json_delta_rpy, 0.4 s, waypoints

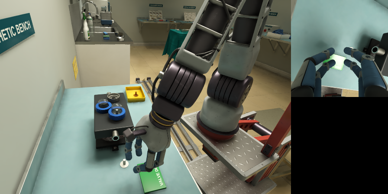R 716 80 108, 27 -15 -95, 15 -97 19, 22, tips 18 -19 146, 18 19 147, -18 19 147, -18 -19 147. Base. Camera 851 347 490, -41 -76 -51, -89 45 6

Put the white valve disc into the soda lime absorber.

{"arm": {"position": {"x": 5.3, "y": 6.1, "z": -9.2}, "rotation": {"roll": -7.1, "pitch": 6.5, "yaw": 23.1}, "thumb": {"thumb_x": 0.0, "thumb_y": -0.1, "thumb_z": 0.0}, "index": {"index_x": 0.0, "index_y": 0.3, "index_z": 0.1}, "middle": {"middle_x": 0.0, "middle_y": 0.1, "middle_z": 0.0}, "ring": {"ring_x": 0.0, "ring_y": -0.2, "ring_z": 0.0}}}
